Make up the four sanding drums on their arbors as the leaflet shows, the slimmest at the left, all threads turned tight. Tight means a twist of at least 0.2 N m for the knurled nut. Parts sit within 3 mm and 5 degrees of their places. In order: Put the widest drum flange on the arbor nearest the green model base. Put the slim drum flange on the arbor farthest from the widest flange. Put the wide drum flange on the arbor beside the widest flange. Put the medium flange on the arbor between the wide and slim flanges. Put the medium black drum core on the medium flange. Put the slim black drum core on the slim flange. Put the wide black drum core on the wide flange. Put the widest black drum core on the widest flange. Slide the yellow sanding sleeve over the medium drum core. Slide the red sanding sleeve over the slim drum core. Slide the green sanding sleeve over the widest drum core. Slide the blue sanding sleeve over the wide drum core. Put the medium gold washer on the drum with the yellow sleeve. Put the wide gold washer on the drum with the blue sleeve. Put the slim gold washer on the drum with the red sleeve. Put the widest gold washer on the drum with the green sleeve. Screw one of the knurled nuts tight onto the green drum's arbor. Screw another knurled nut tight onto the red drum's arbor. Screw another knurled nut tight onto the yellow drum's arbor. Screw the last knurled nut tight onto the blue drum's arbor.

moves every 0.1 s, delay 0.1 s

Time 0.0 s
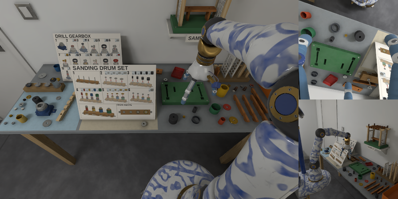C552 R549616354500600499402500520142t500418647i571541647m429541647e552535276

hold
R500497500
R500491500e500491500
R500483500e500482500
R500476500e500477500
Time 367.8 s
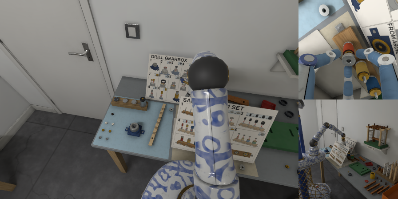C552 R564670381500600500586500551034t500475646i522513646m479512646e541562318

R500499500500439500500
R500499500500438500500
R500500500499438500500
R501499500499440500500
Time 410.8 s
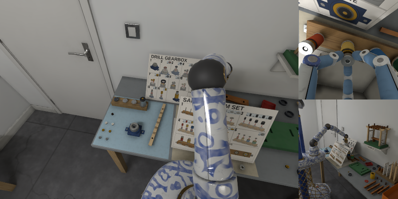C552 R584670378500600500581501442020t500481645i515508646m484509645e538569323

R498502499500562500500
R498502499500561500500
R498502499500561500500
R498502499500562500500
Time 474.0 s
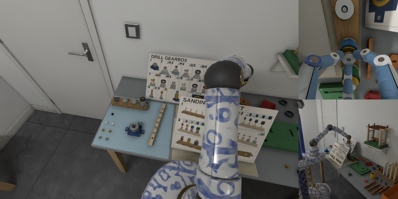C552 R605669374500600500585500553020t500483646i517509646m484508646e551570324

R500499501500561500500
R500500501501561500500
R500500500501560500500e487511507
R501499500501561500500
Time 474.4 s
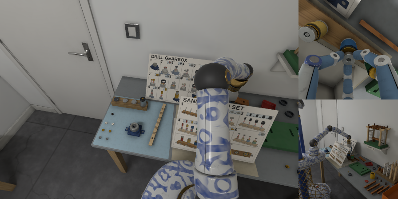C552 R605669374500600500595500468020t500483646i516510646m484508646e546575328

R501500500501561500500m529485479
R501500500501561500500e489513506
R500500500500561500500
R500500500500561500500
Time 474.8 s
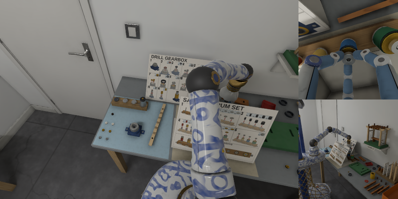C552 R605670374500600500535500406020t500483646i517509646m485509646e541581330

R501500499500561500500
R500500499500561500500e491514505
R500500499500561500500
R500500499500547500500
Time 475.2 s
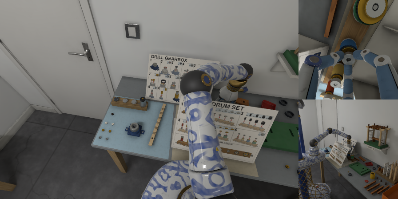C552 R605669374500600500449500414020t500483646i517509646m485508646e538586332

R500500499500524500500
hold
hold
hold
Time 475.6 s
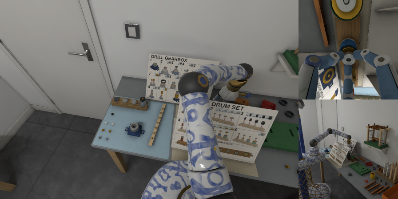C552 R605669374500600500432500427023t500481647i518509647m484509647e538587333

Rt500511495i484493492m516492492
Rt500501500i499500500m501500500
Rt500499500i501500500m499500500
Rt500499500i501501500m499501500
R500500499t500499499i501501499m499501499
Rt500498499i502502499m499501499
Rt500495500i504503500m495503500
Rt500495500i503502500m496503500
Ri502501501
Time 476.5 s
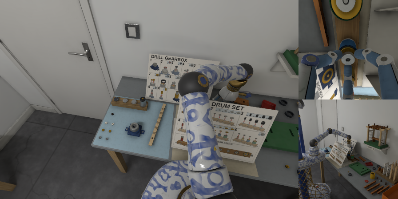C552 R605669374500600500432500427031t500476646i521512646m480511646e538587333

Rt500499500
R500500500500487500500
R500500500500463500500e502495498
R500499500500446500500
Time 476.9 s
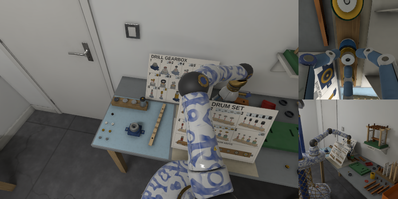C552 R605669374500600500443500418035t500474646i522512647m478513646e538586332

R500500500500440500500
R500499500500439500500e507487495
R500499500500440499500
R500499500500439499500
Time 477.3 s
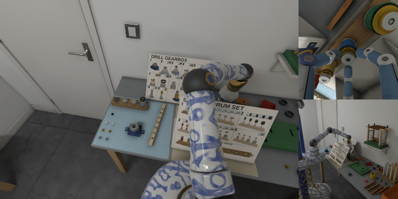C552 R605669374500600500525500403035t500474646i522512647m478513646e541581330

R501500499499438500500e509488494
R501500499499439500500
R500499501500440500500
R500499500500440500500
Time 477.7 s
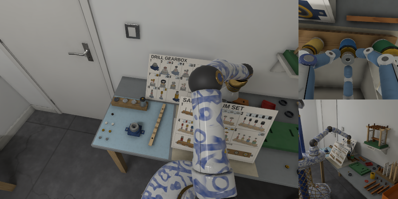C552 R605670374500600500591500459035t500474646i522512647m478513646e546575327

R500499500499439500500e510491494
R500500500499439499500
R500500500500439500500
R501499500500439500500
